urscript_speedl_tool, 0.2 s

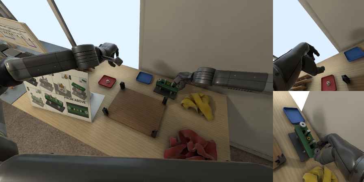R 258 525 393, 1 100 -1, -9 1 100, 21, tips 15 29 124, 24 64 126, 6 65 126, -10 40 66, -21 39 59. L -111 372 450, 8 93 35, -24 36 -90, 26, tips 15 -18 125, 15 -75 126, 6 -43 74, -10 -40 66, -21 -39 60. Base. Head 2 55. Camera 624, 0 83 56, 100 0 0

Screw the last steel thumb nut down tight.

speedl(in_tool([-0.001, -0.003, 0.001, 0.01, 0.00, 0.19]), a=5) # right
rq_move(242) # right
set_thumb([0.000, 0.000, 0.000]) # right
set_index([0.001, 0.007, -0.002]) # right
set_middle([0.000, 0.007, -0.002]) # right
set_ring([0.000, 0.000, 0.000]) # right
set_little([0.000, 0.000, 0.000]) # right
speedl(in_tool([0.002, 0.000, 0.000, 0.00, 0.00, 0.00]), a=5) # left
rq_move(186) # left
set_thumb([0.000, 0.000, 0.000]) # left
set_index([0.000, 0.000, 0.000]) # left
set_middle([0.000, 0.000, 0.000]) # left
set_ring([0.000, 0.000, 0.000]) # left
set_little([0.000, 0.000, 0.000]) # left
set_base([0.000, 0.000, 0.00])
set_head([0.00, 0.00])
